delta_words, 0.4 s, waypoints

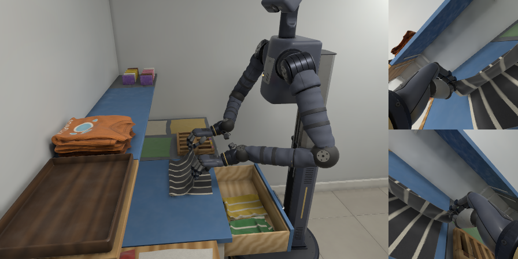R -31 660 1250, -55 83 -5, -82 -55 -14, 0, tips 17 48 122, 25 55 126, 4 53 124, -12 50 122, -27 52 109. L -7 658 992, -55 83 -4, 83 55 -1, 0, tips 15 -48 121, 23 -55 126, 4 -52 124, -13 -48 122, -27 -51 109. Base. Camera 1556, -1 41 91, 100 2 0

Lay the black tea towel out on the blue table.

R right 39 down 39 away 4 tipnear 1 cw 1 tipleft 5t503522488i495483493m501493496r500499500l500500500 L right 40 down 39 away 3 ccw 1 tipleft 5t503479488i497518492m501506497r500499500l500499500 B500500500
